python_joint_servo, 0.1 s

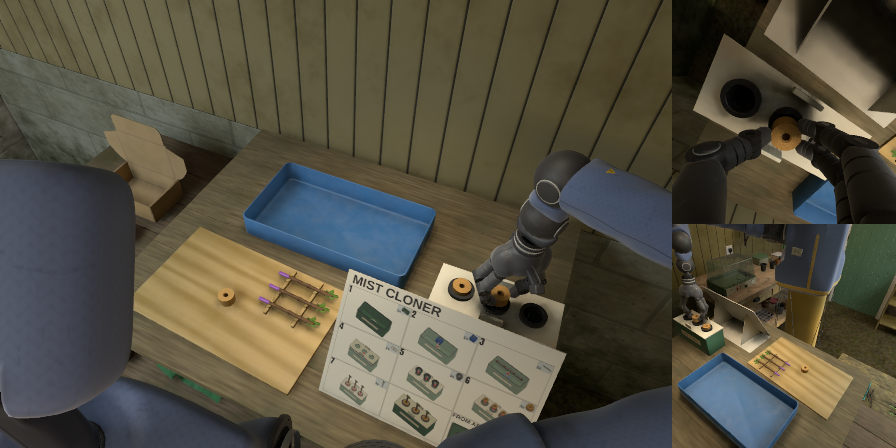R joints 117 69 -124 121 -73 0 35, 630 -458 184, 10 3 -99, -26 97 0, 30, tips 0 -26 176, 15 26 178, -15 26 178. Torso joints 796. Base. Camera -39 -230 1068, 67 13 -74, 18 -98 -1
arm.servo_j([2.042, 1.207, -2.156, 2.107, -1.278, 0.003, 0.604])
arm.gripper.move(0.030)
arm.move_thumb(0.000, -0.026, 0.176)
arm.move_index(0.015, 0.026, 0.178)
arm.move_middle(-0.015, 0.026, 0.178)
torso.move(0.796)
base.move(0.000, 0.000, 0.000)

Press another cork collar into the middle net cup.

arm.servo_j([2.042, 1.206, -2.155, 2.108, -1.278, 0.003, 0.605])
arm.gripper.move(0.015)
arm.move_thumb(0.000, -0.016, 0.173)
arm.move_index(0.015, 0.018, 0.175)
arm.move_middle(-0.015, 0.019, 0.175)
